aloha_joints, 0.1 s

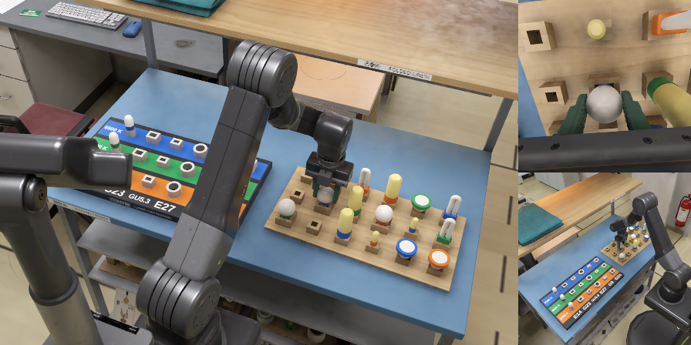R joints 9 50 82 0 48 -6, 578 -147 917, 0 0 -100, -5 -100 0, 43. Torso joints 527. Base. Camera -411 -335 1997, 66 25 -71, 36 -93 1
[0.154, 0.880, 1.425, -0.002, 0.837, -0.107, 0.39, 0.527, 0.000, 0.000, 0.000]

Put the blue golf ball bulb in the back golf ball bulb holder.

[0.155, 0.840, 1.415, -0.002, 0.888, -0.152, 0.30, 0.527, 0.000, 0.000, 0.000]
